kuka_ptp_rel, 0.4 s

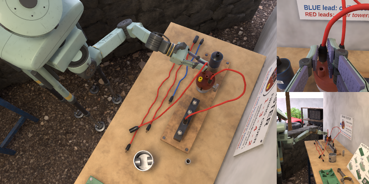R joints -87 73 59 125 131 61 -35, 777 232 205, 97 8 -25, 8 -100 -1, 15. Torso joints 587. Camera 860 -307 1145, -28 28 -92, 87 48 -11

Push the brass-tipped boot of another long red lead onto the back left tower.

PTP_REL {A1 4.10, A2 0.09, A3 0.92, A4 -5.08, A5 2.67, A6 -1.79, A7 0.22}
GRIP(7.6)
